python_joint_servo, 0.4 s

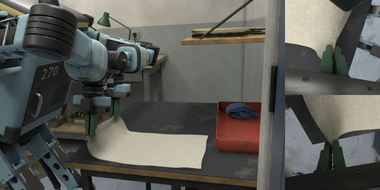R joints 122 28 -116 134 84 -82 16, 302 -150 858, -4 -24 -97, 100 -1 -4, 4. L joints 98 25 -91 129 74 -87 11, 307 38 860, -5 -11 -99, -100 3 5, 4. Torso joints 420. Base. Camera 708 -872 1175, -29 93 -24, 96 29 -5
right.servo_j([2.126, 0.482, -2.028, 2.337, 1.468, -1.427, 0.279])
right.gripper.move(0.004)
left.servo_j([1.706, 0.440, -1.586, 2.245, 1.291, -1.512, 0.199])
left.gripper.move(0.004)
torso.move(0.420)
base.move(0.000, 0.000, 0.000)

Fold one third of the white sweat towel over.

right.servo_j([2.145, 0.503, -1.959, 1.992, 1.697, -1.484, -0.142])
right.gripper.move(0.000)
left.servo_j([1.769, 0.416, -1.504, 1.896, 1.547, -1.526, -0.126])
left.gripper.move(0.000)
